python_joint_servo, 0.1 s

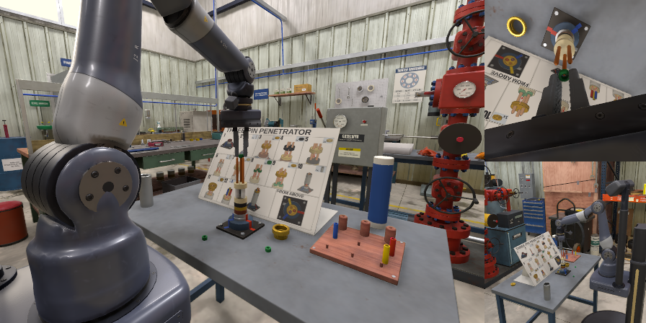R joints -7 20 89 0 71 -34, 463 47 227, 1 0 -100, -65 76 0, 13. Torso joints 421. Base. Camera -39 -364 319, 76 62 -18, 63 -78 -1
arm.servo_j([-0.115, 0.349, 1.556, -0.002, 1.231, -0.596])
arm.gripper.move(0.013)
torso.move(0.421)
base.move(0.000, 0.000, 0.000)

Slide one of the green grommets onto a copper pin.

arm.servo_j([-0.119, 0.380, 1.601, -0.002, 1.155, -0.593])
arm.gripper.move(0.008)
